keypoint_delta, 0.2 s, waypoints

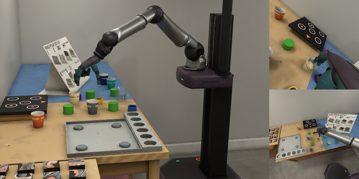R -225 450 1834, 1 100 0, -98 1 -19, 87, tips 15 -4 124, 24 98 125, 6 98 125, -10 40 66, -21 39 59. Base. Camera 1399, 0 25 97, 100 -1 0

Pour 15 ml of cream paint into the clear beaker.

R442506493498502498498500498t500500500i500500500m500500500r500499500l500500500
